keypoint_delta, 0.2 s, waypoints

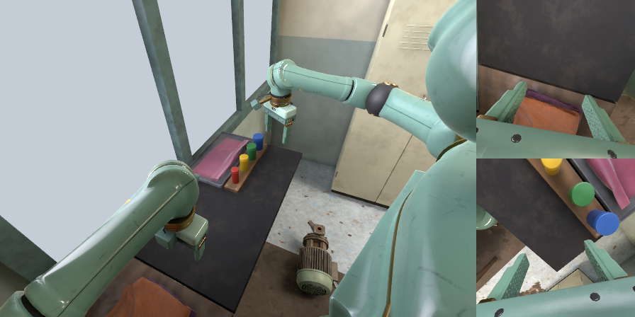R 118 461 668, -1 100 2, -55 -2 83, 80. L -146 470 260, -15 99 8, 89 17 -43, 80. Base. Camera 1377, -3 65 76, 100 4 0

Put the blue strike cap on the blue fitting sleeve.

R502501497502499497502502497 L499500501501499499501499500 B500500500
